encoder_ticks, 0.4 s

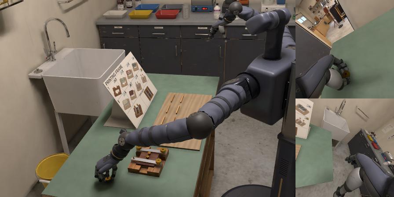R joints 97 54 -63 107 -106 97 -131, 537 -247 293, 0 0 -100, 100 0 0, 96, tips 15 -12 123, 21 106 124, 4 106 125, -13 107 122, -28 104 102. L joints 66 108 -91 86 70 -37 48, 319 755 15, 0 1 -100, -60 -80 0, 18, tips 15 -31 124, 24 -64 126, 6 -63 125, -10 -40 61, -21 -40 55. Torso joints 656. Base. Camera -607 1228 966, 68 -54 -50, -65 -75 -8
3149,2658,1333,3269,841,3152,552,96,15,-12,123,21,106,124,4,106,125,-13,107,122,-28,104,102,2796,3279,1010,3028,2847,1630,2592,18,15,-31,124,24,-64,126,6,-63,125,-10,-40,61,-21,-40,55,656,0,0,2048

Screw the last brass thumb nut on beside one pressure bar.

3149,2658,1333,3269,841,3152,552,96,15,-12,123,21,106,124,4,106,125,-13,107,122,-28,104,102,2796,3282,1017,3030,2851,1624,2587,3,16,-45,120,23,-56,124,6,-56,122,-10,-41,57,-21,-41,52,656,0,0,2048
